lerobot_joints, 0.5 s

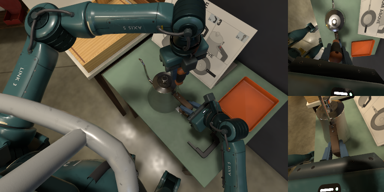R joints 9 23 -16 115 -121 73 -38, 437 -80 122, 32 73 -61, 92 -40 0, 22. L joints 105 7 -91 80 -76 93 119, 456 -32 311, 0 0 -100, 72 -70 0, 31. Torso joints 405. Base. Camera 181 -96 782, 32 26 -91, 42 -90 -11
{"right_j1.pos": 9.0, "right_j2.pos": 22.7, "right_j3.pos": -15.9, "right_j4.pos": 114.7, "right_j5.pos": -120.6, "right_j6.pos": 73.3, "right_j7.pos": -38.3, "right_grip.pos": 20, "left_j1.pos": 104.7, "left_j2.pos": 7.3, "left_j3.pos": -91.4, "left_j4.pos": 80.0, "left_j5.pos": -75.6, "left_j6.pos": 93.2, "left_j7.pos": 118.8, "left_grip.pos": 29, "t1.pos": 405.1, "forward.pos": 0.0, "left.pos": 0.0, "turn_left.pos": 0.0}

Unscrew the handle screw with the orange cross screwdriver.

{"right_j1.pos": 9.0, "right_j2.pos": 22.7, "right_j3.pos": -15.9, "right_j4.pos": 114.7, "right_j5.pos": -120.6, "right_j6.pos": 73.3, "right_j7.pos": -38.2, "right_grip.pos": 0, "left_j1.pos": 102.0, "left_j2.pos": 7.7, "left_j3.pos": -87.1, "left_j4.pos": 81.0, "left_j5.pos": -78.9, "left_j6.pos": 96.0, "left_j7.pos": 57.8, "left_grip.pos": 0, "t1.pos": 405.2, "forward.pos": 0.0, "left.pos": 0.1, "turn_left.pos": 0.0}
